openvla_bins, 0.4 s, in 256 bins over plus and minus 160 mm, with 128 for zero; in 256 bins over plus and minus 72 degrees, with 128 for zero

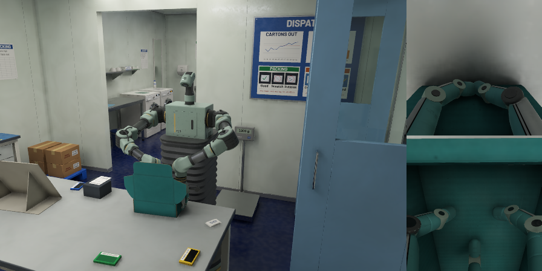R -269 382 1642, -1 96 27, 68 -19 71, 55, tips 0 -36 147, 31 18 147, -30 18 146. L -116 385 1615, 0 97 26, 29 25 -92, 2, tips 0 5 146, 4 -2 142, -15 -8 142. Base. Camera 1619, 1 -97 -26

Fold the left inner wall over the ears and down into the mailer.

128 128 128 128 128 128 119 128 128 128 129 127 127 126 128 128 128 127 127 128 128 128 0 128 151 141 149 116 144 115 121 138 128 128 128
